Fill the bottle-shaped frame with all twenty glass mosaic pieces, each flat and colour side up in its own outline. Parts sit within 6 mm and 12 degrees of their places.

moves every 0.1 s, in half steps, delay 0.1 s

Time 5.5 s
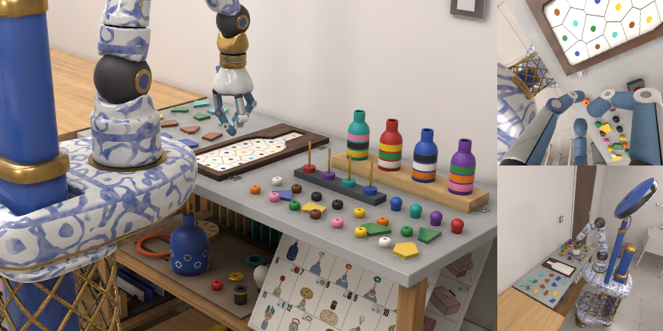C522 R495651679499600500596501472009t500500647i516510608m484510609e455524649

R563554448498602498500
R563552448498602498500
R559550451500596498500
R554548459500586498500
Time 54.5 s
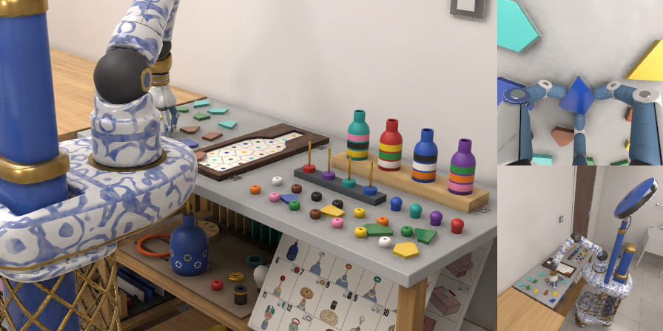C522 R445679752500600500457500590044t500469635i526514632m474514632e460557698

R502478500
R507468495500506500500t500502497i497499499m503499499
R516458488500518500500e509472475
R538468473500546500500t500503499i497498501m503498501
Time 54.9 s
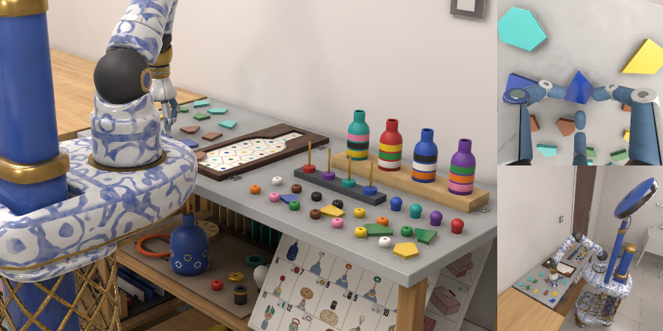C522 R445673752500600500460500592039t500470633i523513631m477513631e460554696

R560484457500574500500t500506500
R575496447498594500500i497498501m503498501
R584500442498602500500t500505500i496498500m504498500
R587504439500606500500t500504500i496498500m504498500
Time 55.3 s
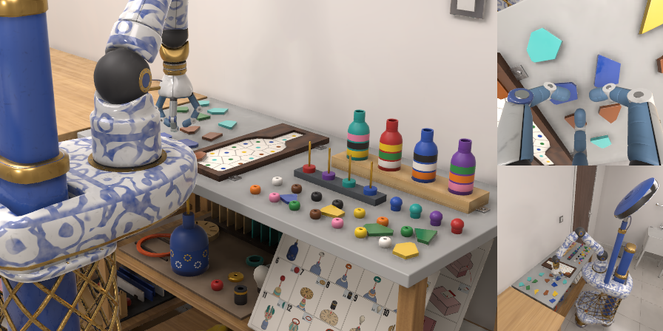C522 R459670742500600500517500599030t500476632i520511632m480511632e462547689

R587506437500606500500t500504500i496498500m504498500
R587510439498606500500t500504500i496498500m504498500
R586512441498606500500t500504500i496498500m504498500
R580512444500598500500t500504500i496498500m504498500
